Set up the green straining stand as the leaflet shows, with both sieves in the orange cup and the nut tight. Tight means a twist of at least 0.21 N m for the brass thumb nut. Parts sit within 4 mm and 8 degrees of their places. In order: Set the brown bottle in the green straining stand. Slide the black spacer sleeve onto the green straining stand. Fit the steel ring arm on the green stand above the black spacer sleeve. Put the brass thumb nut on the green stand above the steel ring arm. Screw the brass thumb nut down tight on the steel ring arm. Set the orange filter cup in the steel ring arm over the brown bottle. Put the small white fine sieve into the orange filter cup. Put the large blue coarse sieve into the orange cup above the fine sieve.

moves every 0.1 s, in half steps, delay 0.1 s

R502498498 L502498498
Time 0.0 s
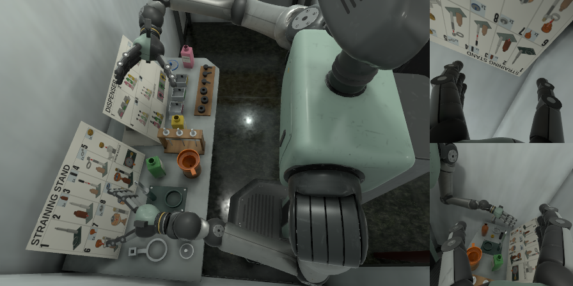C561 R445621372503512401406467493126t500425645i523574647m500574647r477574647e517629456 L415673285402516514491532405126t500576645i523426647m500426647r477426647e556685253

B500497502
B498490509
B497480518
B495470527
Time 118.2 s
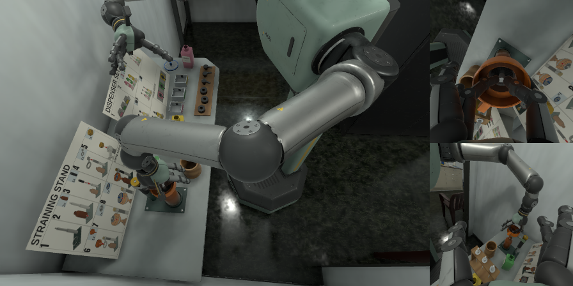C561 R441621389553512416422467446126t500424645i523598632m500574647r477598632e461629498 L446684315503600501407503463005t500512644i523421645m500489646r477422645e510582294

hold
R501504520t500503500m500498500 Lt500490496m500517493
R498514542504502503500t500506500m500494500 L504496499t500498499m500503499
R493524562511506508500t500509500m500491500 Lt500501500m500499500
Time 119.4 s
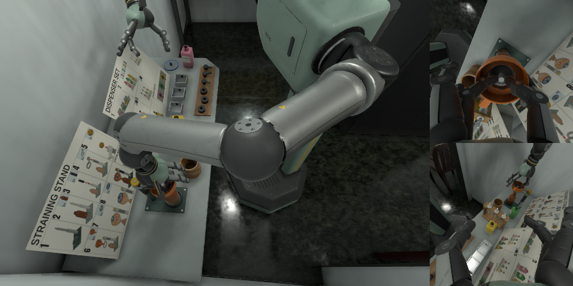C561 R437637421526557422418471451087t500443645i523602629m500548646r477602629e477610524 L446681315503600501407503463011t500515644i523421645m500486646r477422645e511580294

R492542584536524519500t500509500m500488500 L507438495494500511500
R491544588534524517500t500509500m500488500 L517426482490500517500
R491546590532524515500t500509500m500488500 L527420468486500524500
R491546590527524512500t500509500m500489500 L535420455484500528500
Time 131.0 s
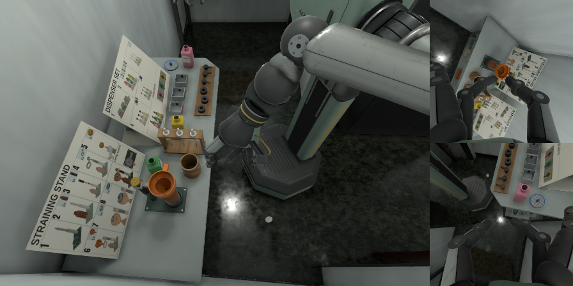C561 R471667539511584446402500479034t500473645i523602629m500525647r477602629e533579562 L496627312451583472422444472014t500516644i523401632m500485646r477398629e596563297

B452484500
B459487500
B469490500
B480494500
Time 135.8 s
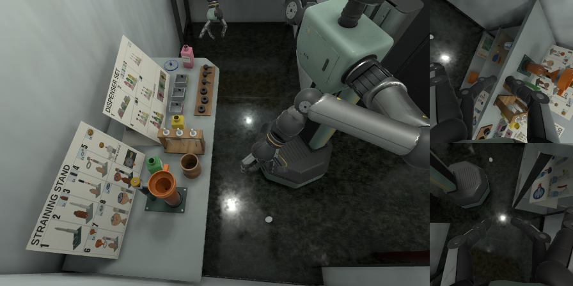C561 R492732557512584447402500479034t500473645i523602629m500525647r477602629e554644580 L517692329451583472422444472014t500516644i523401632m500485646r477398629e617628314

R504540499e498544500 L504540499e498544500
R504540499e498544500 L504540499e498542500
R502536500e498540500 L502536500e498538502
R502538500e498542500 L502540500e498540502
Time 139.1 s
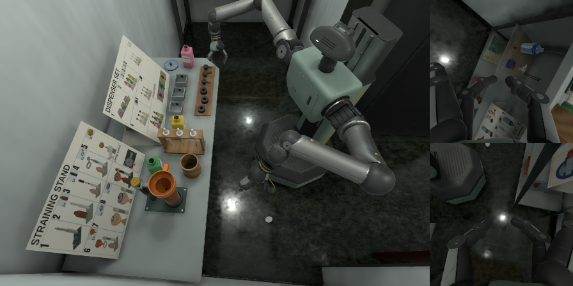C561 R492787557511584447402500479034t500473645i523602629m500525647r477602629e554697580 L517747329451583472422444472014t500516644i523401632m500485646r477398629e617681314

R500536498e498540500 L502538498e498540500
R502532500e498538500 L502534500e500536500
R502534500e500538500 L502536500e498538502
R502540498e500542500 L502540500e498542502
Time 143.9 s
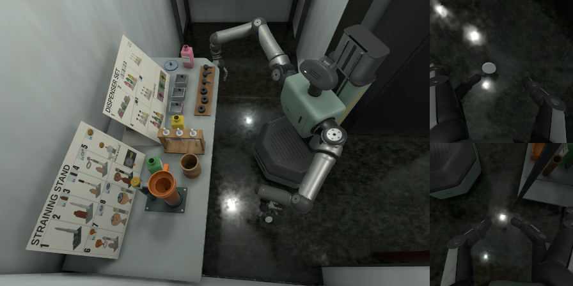C561 R492825557511584447402500479034t500473645i523602629m500525647r477602629e554737580 L564906331515592463415493448074t500547645i523401632m500455646r477398629e586781320

L525578506497494490500
L519566507499496492500
L515554506499498494500
L511542506501498496500
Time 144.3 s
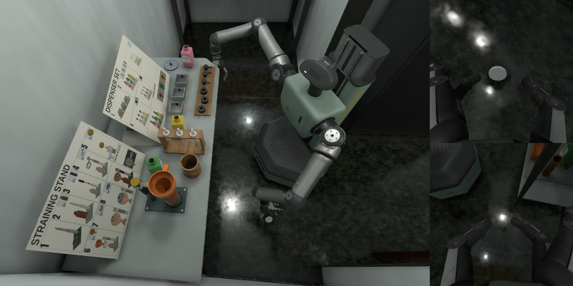C561 R492825557511584447402500479034t500473645i523602629m500525647r477602629e554737580 L570922332524589463417499444074t500547645i523401632m500455646r477398629e583796329

L508530503
L504516503
L502506502
hold
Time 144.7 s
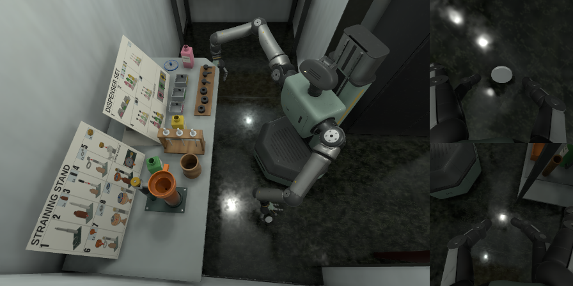C561 R492825557511584447402500479034t500473645i523602629m500525647r477602629e554737580 L571928333526589463418500443074t500547645i523401632m500455646r477398629e583801333

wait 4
L498500500
L496500499
hold
hold
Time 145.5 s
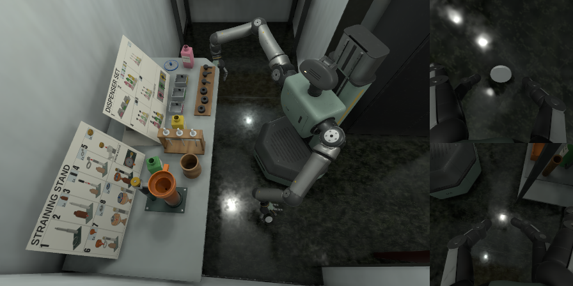C561 R492825557511584447402500479034t500473645i523602629m500525647r477602629e554737580 L570928333526589463417500443074t500547645i523401632m500455646r477398629e582801333

hold
L500508498t500496500i500497497m500503500
L500520498t500498500m500502500
L502526498498498500500t500492500i500498498m500511500r500502502
L502528498t500499500i500496496m500501500r500499500
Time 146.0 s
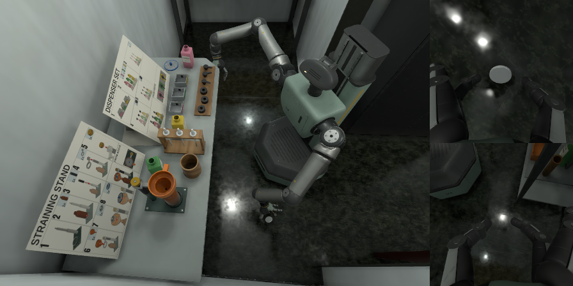C561 R492825557511584447402500479034t500473645i523602629m500525647r477602629e554737580 L570931333526589463418500443070t500545645i523402633m500457646r477398629e582803334

L501526496t500499500m500501500
L503524496t500499500i500498498m500499500
L503520496
L503518496i500495496
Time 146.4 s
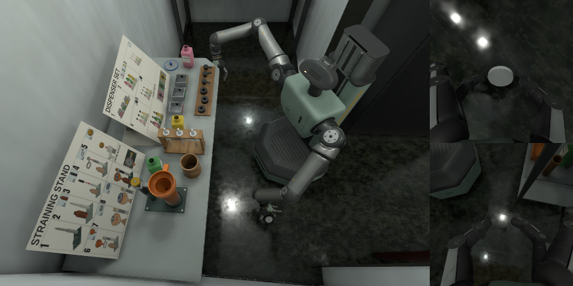C561 R492825557511584447402500479034t500473645i523602629m500525647r477602629e554737580 L571936332526589462418500443065t500542645i523403634m500460646r477398630e582807338

L502514498
L500510498
hold
hold
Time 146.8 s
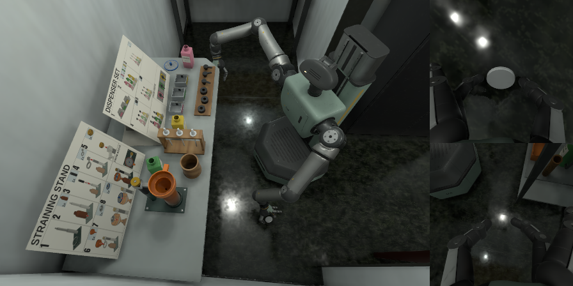C561 R492825557511584447402500479034t500473645i523602629m500525647r477602629e554737580 L571939331526589462418500443064t500542645i523399631m500460646r477399630e582809340

hold
L502500500t500497500m500503500r500499499
Lt500495500i500500499m500508499
Lt500499500i500499499m500501500
Lt500497500m500504500
Lt500499500m500499500r500498498
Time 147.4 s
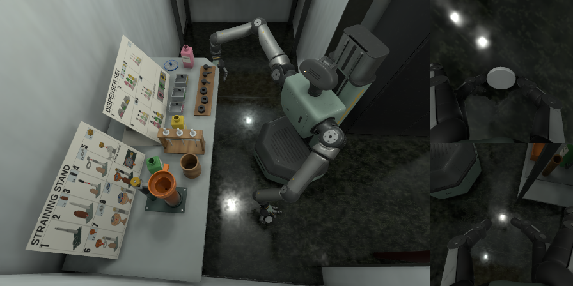C561 R492825557511584447402500479034t500473645i523602629m500525647r477602629e554737580 L571939331526589462418500443056t500539645i523400631m500464646r477399631e582809340

Li500497497
Lm500499500
Lr500497497
Lt500498500m500502500r500498498
Lt500495500m500505500
L502500498
Lt500495500m500505500
Lt500497500i500497498m500504500
Lt500489498i500499499m500516497r500499499
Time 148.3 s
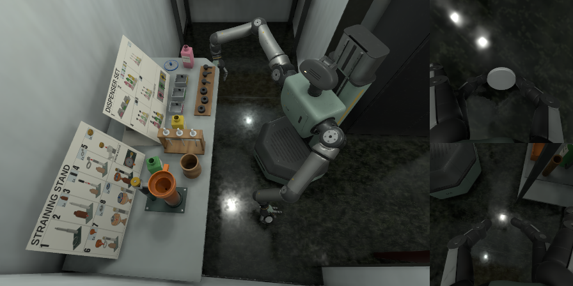C561 R492825557511584447402500479034t500473645i523602629m500525647r477602629e554737580 L572939331526589462418500443049t500535645i523400632m500468646r477400632e582809340

Lt500482495i500503502m500528491r500503502
Lt500480494i500506505m500530489r500506504
Lt500481495i500506505m500527491r500506505
Lt500484496i500506505m500522494r500504503
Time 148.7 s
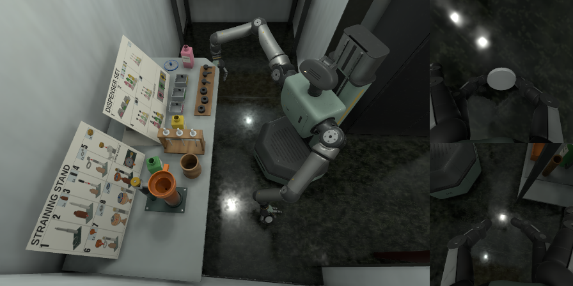C561 R492825557511584447402500479034t500473645i523602629m500525647r477602629e554737580 L572939331526589462418500443042t500532644i523402633m500472646r477406636e582809340

Lt500510503i500494495m500480507r500490492
Li500493494r500490492
Li500495495
Li500496496r500495496
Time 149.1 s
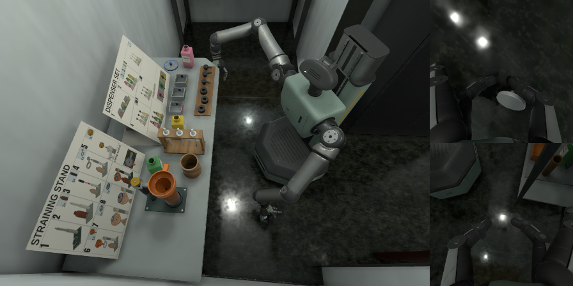C561 R492825557511584447402500479034t500473645i523602629m500525647r477602629e554737580 L572939331526589462418500443027t500524643i523401633m500479645r477403634e582809340

Lr500497497
hold
Lr500498498
Lt500503500m500497500r500497497
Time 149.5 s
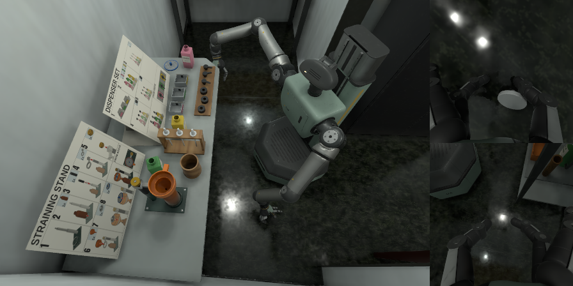C561 R492825557511584447402500479034t500473645i523602629m500525647r477602629e554737580 L572939331526589462418500443042t500531645i523398629m500471646r477400632e582809340

L500498500t500506500m500494500
Lt500510500m500491500
L500496500t500512500m500489500
L502492500t500511500m500490500
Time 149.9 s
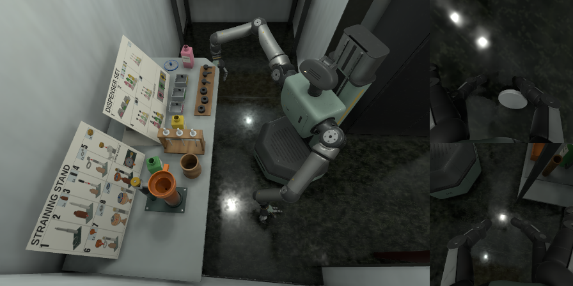C561 R492825557511584447402500479034t500473645i523602629m500525647r477602629e554737580 L572939331526589462418500443051t500535645i523397629m500466646r477400631e582809340

L502484498
L502474498
L500460498500504500500
L495456503498510500500
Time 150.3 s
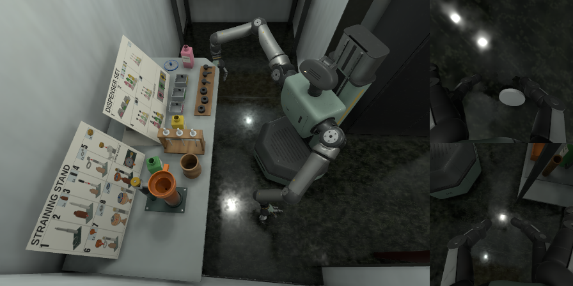C561 R492825557511584447402500479034t500473645i523602629m500525647r477602629e554737580 L572935331526589462418500443070t500545645i523397629m500457646r477400631e583807337

L484476514494518497500
L477498521491524495500
L474506527489526494500e480528542
L476506527489526494500e488530539
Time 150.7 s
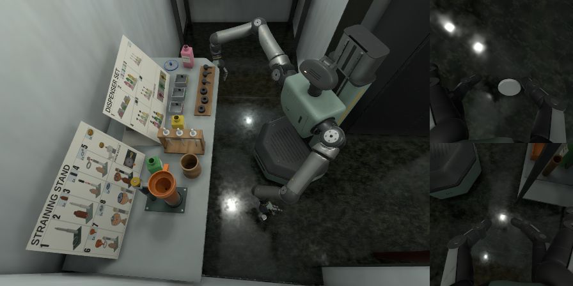C561 R492825557511584447402500479034t500473645i523602629m500525647r477602629e554737580 L568931334522586455410499456071t500546645i523397629m500457646r477400631e580804337

L478506523490524497500
L481506519492520497500
L486506516494518497500
L488504514494514499500
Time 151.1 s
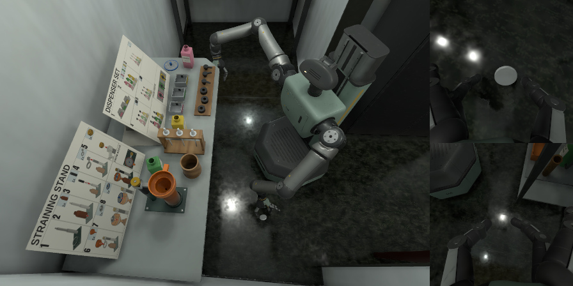C561 R492825557511584447402500479034t500473645i523602629m500525647r477602629e554737580 L564932339516583446404500472071t500546645i523397629m500457646r477400631e577809345

L489502508496510499500
L493500507498508500500
L497500504498504500500
hold
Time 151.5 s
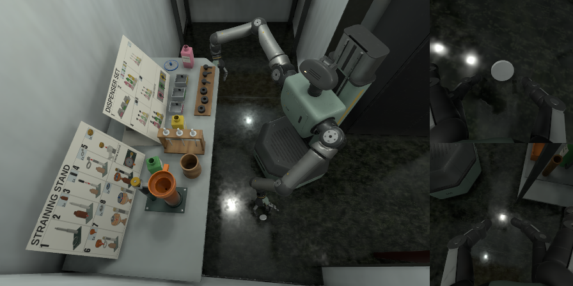C561 R492825557511584447402500479034t500473645i523602629m500525647r477602629e554737580 L562933340512581443402500478071t500546645i523397629m500457646r477400631e575811349

hold
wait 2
L501502496500496500500t500497500m500503500r500498498
L499506492500490500500t500499500m500501500
L499510492500486500500t500493500i500502502m500510499r500499499
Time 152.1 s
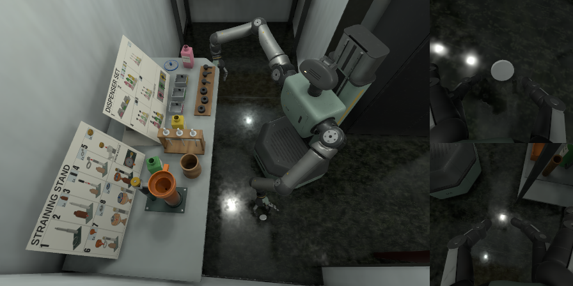C561 R492825557511584447402500479034t500473645i523602629m500525647r477602629e554737580 L562933340513581442403500478071t500545645i523397629m500457646r477400632e575811350

L499512492498486500500t500499500i500500501m500501500r500497497
L499512492498486500500t500499500m500501500
L499510490500488500500t500498500m500499500
L501512490500492500500m500501500r500497498
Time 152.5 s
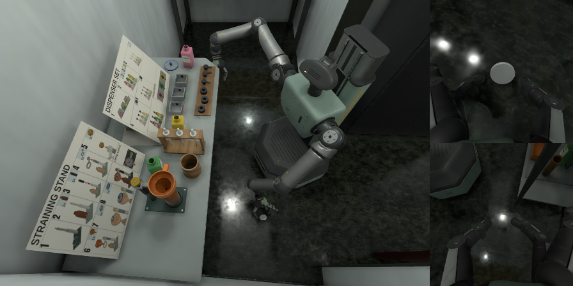C561 R492825557511584447402500479034t500473645i523602629m500525647r477602629e554737580 L562936338520580443405500468064t500542645i523397629m500461646r477401632e575814353

L502516488500494500500i500498498
L504516488i500498498r500496496
L503512490r500498498
L503506496
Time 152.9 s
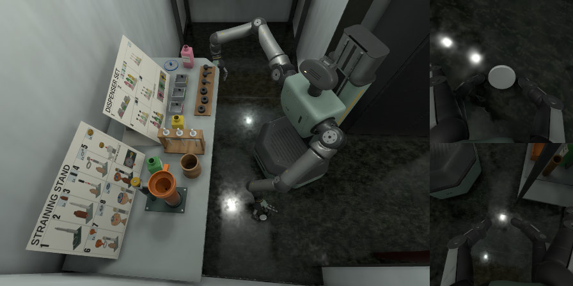C561 R492825557511584447402500479034t500473645i523602629m500525647r477602629e554737580 L562939336523580444407500463061t500541645i523399631m500461646r477399631e576816356

hold
Li500497497
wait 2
Lt500497500i500498498m500503500
Lt500495500m500505500
hold
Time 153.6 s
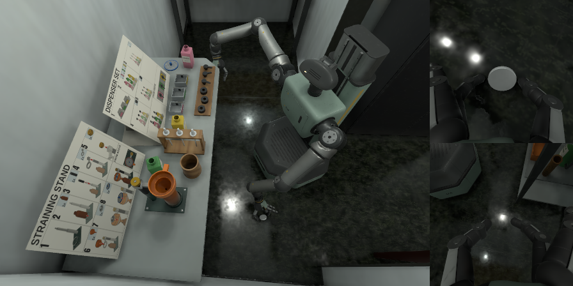C561 R492825557511584447402500479034t500473645i523602629m500525647r477602629e554737580 L562940335522580444407500463060t500540645i523399631m500462646r477398629e576817356

Lt500495500m500505500
Lt500499500m500500501
Lt500496500i500499499m500505500r500502502
Lt500499500i500497498m500501500r500499500
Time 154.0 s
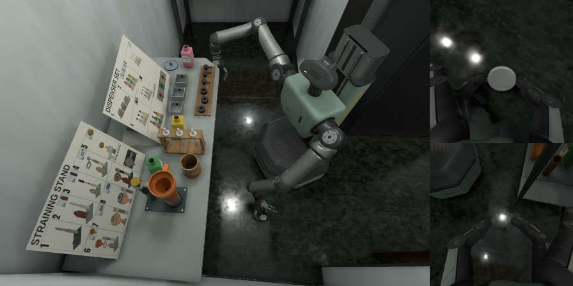C561 R492825557511584447402500479034t500473645i523602629m500525647r477602629e554737580 L562940335522580444407500463051t500535645i523400632m500467646r477398629e576817356

Lm500502500
Lt500495499i500499499m500507498r500502502
Li500504503r500505504
Li500506505m500507499r500506505
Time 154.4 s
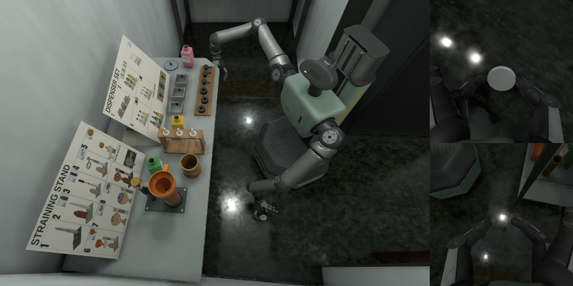C561 R492825557511584447402500479034t500473645i523602629m500525647r477602629e554737580 L562940335522580444407500463049t500535645i523399630m500468647r477398629e576817356

Li500506505r500505504
Li500506505r500506505
Li500506504
hold
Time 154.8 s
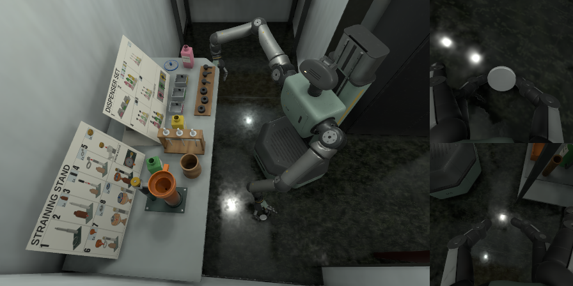C561 R492825557511584447402500479034t500473645i523602629m500525647r477602629e554737580 L562940335522580444407500463047t500534645i523405635m500469646r477404635e576817356

Li500502501r500501500
Li500503502r500499499
Li500504502
hold
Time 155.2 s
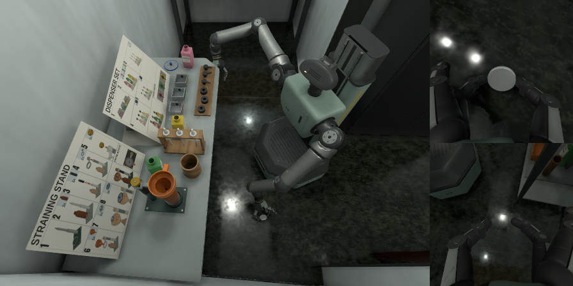C561 R492825557511584447402500479034t500473645i523602629m500525647r477602629e554737580 L562940335522580444407500463047t500534645i523409638m500469646r477409639e576817356

hold
L500490498
L500480500
L500472500
L502464500
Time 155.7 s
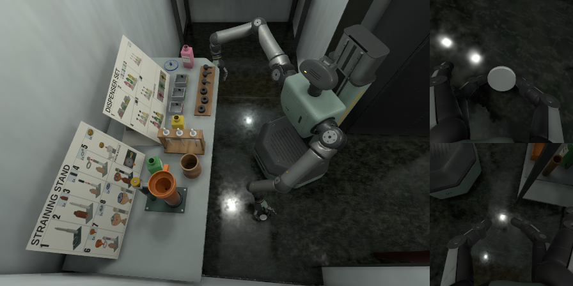C561 R492825557511584447402500479034t500473645i523602629m500525647r477602629e554737580 L562938335522580444407500463047t500534645i523413640m500469646r477409639e576815354

L502456502
L503450505
L503446505
L503448505
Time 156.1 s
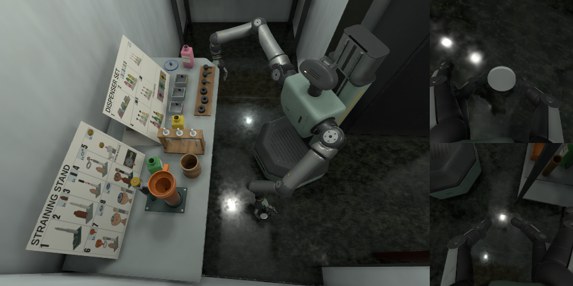C561 R492825557511584447402500479034t500473645i523602629m500525647r477602629e554737580 L563928336522580444407500463047t500534645i523413640m500469646r477409639e576809347

L505454505
L505458505
L503464505
L501470504e489478494
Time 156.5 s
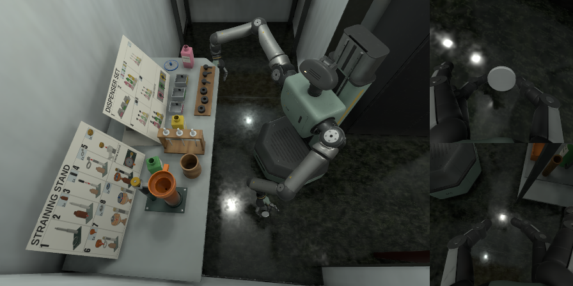C561 R492825557511584447402500479034t500473645i523602629m500525647r477602629e554737580 L563918337522580444407500463047t500534645i523413640m500469646r477409639e576804341

L502476502e484476498
L502480502e486480498
Le492490499
L502496500
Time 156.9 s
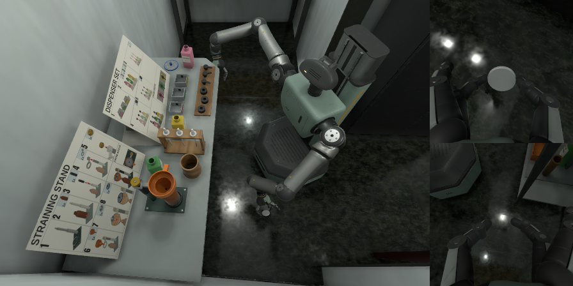C561 R492825557512584447402500479034t500473645i523602629m500525647r477602629e554737580 L564913338522580444407500463047t500534645i523413640m500469646r477409639e574799339

hold
hold
hold
R502496498 L500498500
R502490498e498492500 L500492500e500494502
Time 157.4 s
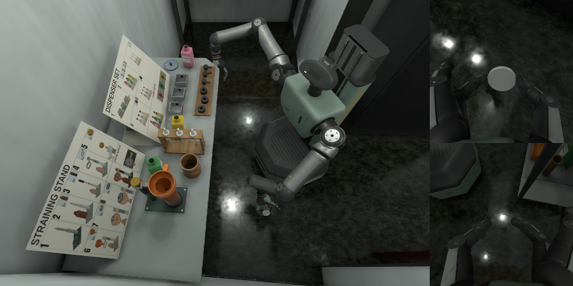C561 R492825557511584447402500479034t500473645i523602629m500525647r477602629e554737580 L564912338523580444407500463047t500534645i523413640m500469646r477409639e573799339

R502482500e498484500 L500484500e500486502
R502476500e498480500 L500478500e500478502
R502470498e498474500 L500472500e500472502
R502462498e498466500 L500464500e500464502
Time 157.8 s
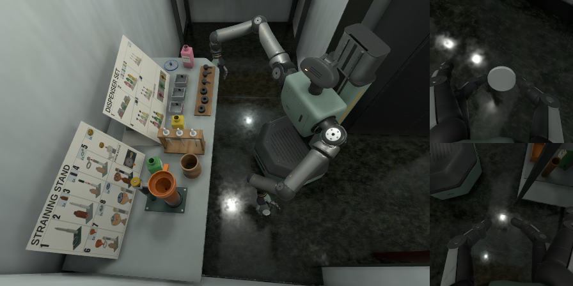C561 R492821557511584447402500479034t500473645i523602629m500525647r477602629e555734580 L564908338523580444407500463047t500534645i523413640m500469646r477409639e573796339

R502456500e498460500 L500458500e500458500
R502450500e498456498 L502452500e500456498
R502448498e498456498 L502448498e501454496
R502450498e498458500 L500452498e500456498
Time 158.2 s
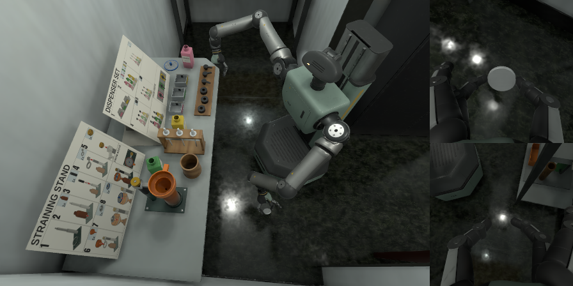C561 R492811557511584447402500479034t500473645i523602629m500525647r477602629e555725580 L564899338522580444407500463047t500534645i523413640m500469646r477409639e573787339

R502452500e498458500 L500454500e500456500
R502456500e496458499 L500456500e500458502
R502454498e496458499 L500454500e498456502
R502452498e498458500 L500454500e498456502
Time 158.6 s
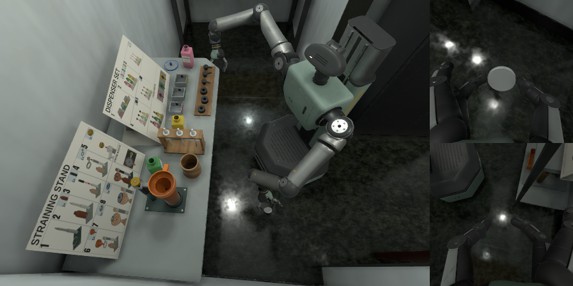C561 R492801557511584447402500479034t500473645i523602629m500525647r477602629e555716580 L564888338522580444407500463047t500534645i523413640m500469646r477409639e574777339

R502456498e498460500 L500460500e500460502
R502458498e498460500 L502458500e500460502
R502456498e498458500 L502456500e500458500
R502456500e498460500 L500458500e500458502
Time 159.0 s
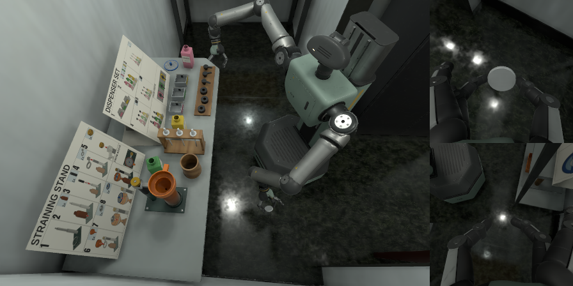C561 R492792556511584447402500479034t500473645i523602629m500525647r477602629e555706580 L564879338522580444407500463047t500534645i523413640m500469646r477409639e573767339

R502454500e498458500 L500456500e498456502
R502456498e498460500 L502458500e498458502
R502458498e498462500 L500460500e500460502
R502456498e498460500 L500458500e500460502
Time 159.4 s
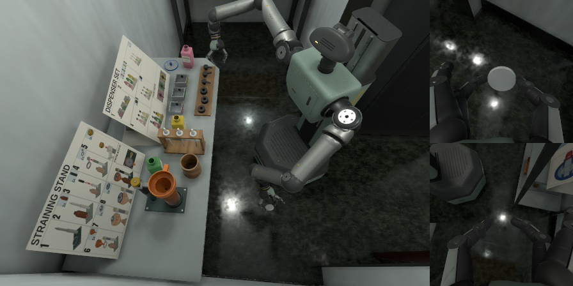C561 R492783556511584447402500479034t500473645i523602629m500525647r477602629e555697580 L564870338522580444407500463047t500534645i523413640m500469646r477409639e573758339

R502456500e498460500 L500458500e500458500
R502454500e498460500 L502456498e500458500
R502458498e498460500 L502458498e500460502
R502456498e498458500 L500456500e500458502
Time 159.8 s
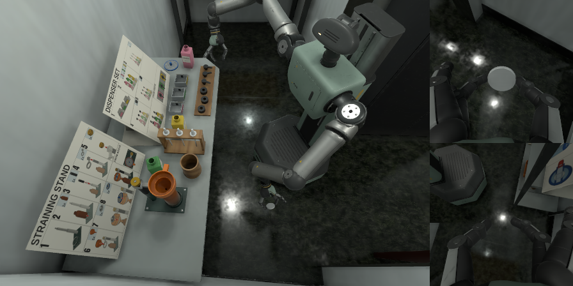C561 R492773557511584447402500479034t500473645i523602629m500525647r477602629e555688580 L564861338523580444407500463047t500534645i523413640m500469646r477409639e573749339

R504454501e498458500 L500456500e498458502
R502454500e498460500 L502456500e498458500
R502460498e498464500 L502460500e500462502
R502458498e498462500 L500458498e500460502
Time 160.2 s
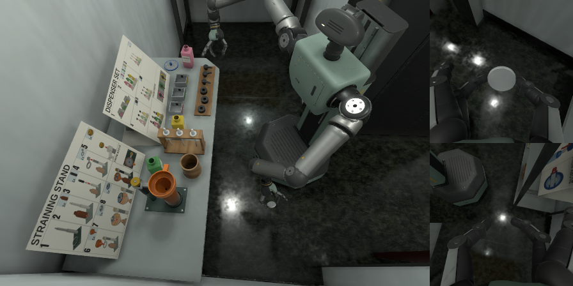C561 R492765557511584447402500479034t500473645i523602629m500525647r477602629e555678580 L564852338522580444407500463047t500534645i523413640m500469646r477409639e573740339

R504458499e498460500 L500460500e500460502
R504456499e498460500 L502458500e498460502
R502454498e498460500 L502458500e498460502
R502456498e496462499 L500460498e500460502
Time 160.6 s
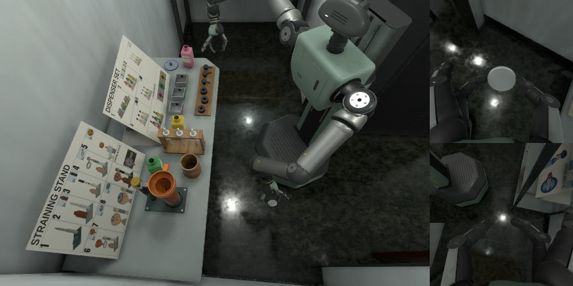C561 R492755557511584447402500479034t500473645i523602629m500525647r477602629e555669580 L564842338522580444407500463047t500534645i523413640m500469646r477409639e573731339

R502458500e496460499 L502458500e500460502
R502456500e496460499 L502456500e500458502
R502456498e498460500 L500458500e498458502
R504464499e498464500 L500466498e497464504
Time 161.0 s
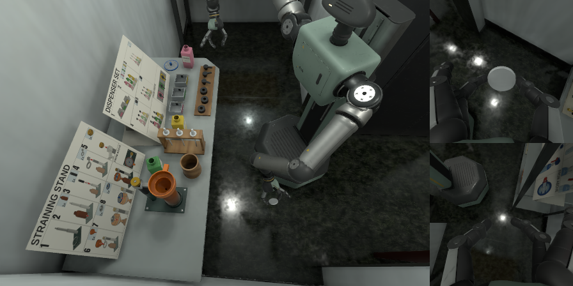C561 R492746557511584447402500479034t500473645i523602629m500525647r477602629e555660580 L564833338522580444407500463047t500534645i523413640m500469646r477409639e573721339

R504470499e496468499 L500472500e499468506
R502478498e496480501 L502480500e499478506
R502486498e496490499 L502486500e500486502
hold
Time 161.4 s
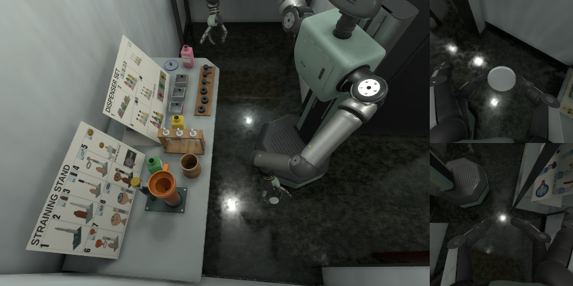C561 R492741557512584446402500479034t500473645i523602629m500525647r477602629e555653580 L564828338522580444407500463047t500534645i523413640m500469646r477409639e573715340

hold
hold
R502494500 L500496498
R502488500e498494500 L502490498e500492502
R504482499e498486500 L502484500e500484502
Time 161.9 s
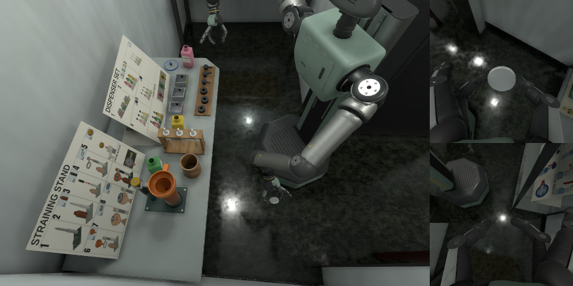C561 R492740557512584447402500479034t500473645i523602629m500525647r477602629e555653580 L564828338522580444407500463047t500534645i523413640m500469646r477409639e573714339

R504474499e498478500 L502476500e498478502
R502468498e496472499 L502470500e498472502
R502462498e496466499 L500462498e500464502
R504454499e498460500 L500456498e500458502
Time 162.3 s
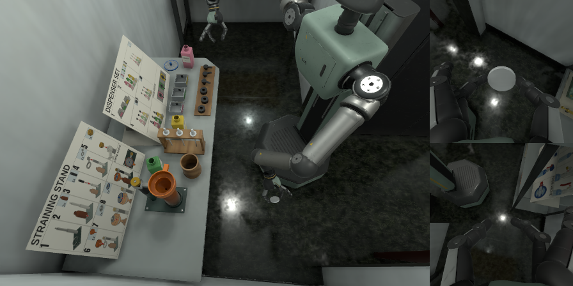C561 R492735557511584447402500479034t500473645i523602629m500525647r477602629e555648580 L564823338523580444407500463047t500534645i523413640m500469646r477409639e573709339

R504448501e498456500 L502450500e498454500
R502444498e498454498 L502446500e499452496
R502450498e498458498 L502452500e498456498
R504456499e498460500 L500458500e500460500
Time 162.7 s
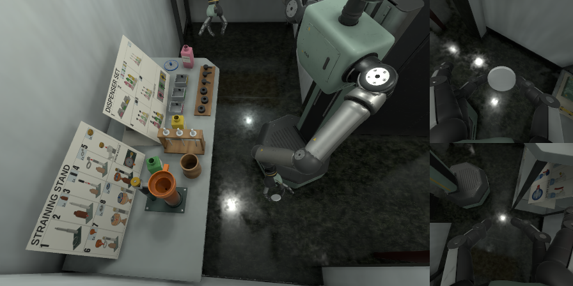C561 R492726557511584447402500479034t500473645i523602629m500525647r477602629e555638580 L564814338522580444407500463047t500534645i523413640m500469646r477409639e573699339

R504460499e496462499 L502460500e500462502
R502458498e496462499 L502458498e498460502
R502460498e496464499 L502460498e498462502
R504460499e496464499 L500462500e499462504
